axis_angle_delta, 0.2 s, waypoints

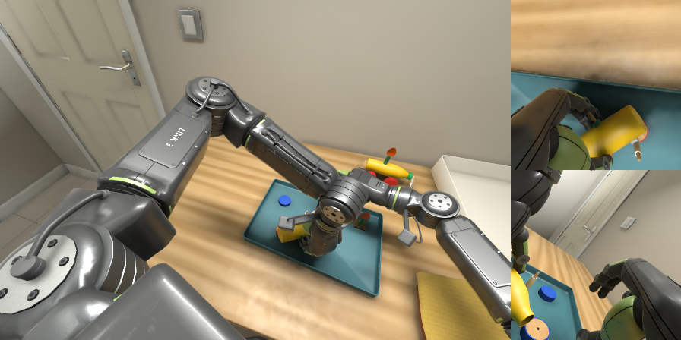R 522 116 888, 1 65 -76, -1 76 65, 50, tips 15 14 124, 24 79 125, 6 79 125, -10 40 66, -21 39 60. L 397 133 845, 44 58 -68, 36 58 73, 36, tips 14 -21 124, 24 -71 125, 6 -72 125, -10 -43 56, -22 -42 51. Base. Camera 89 50 1348, 57 44 -70, 61 -79 0

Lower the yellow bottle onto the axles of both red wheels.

right position: 0.0 0.0 0.0; gripper: 5.0; thumb: 0.0 0.0 0.0; index: 0.0 0.0 0.0; middle: 0.0 0.0 0.0; ring: 0.0 0.0 0.0; little: 0.0 0.0 0.0
left position: 0.0 -0.1 -0.1; rotation: -0.99 0.06 -0.12 0.1; gripper: 2.1; thumb: 0.4 -2.1 -0.5; index: -0.1 1.1 -0.3; middle: 0.0 1.0 -0.3; ring: 0.0 0.0 0.0; little: 0.1 0.0 0.0
base: 0.0 0.0 0.0
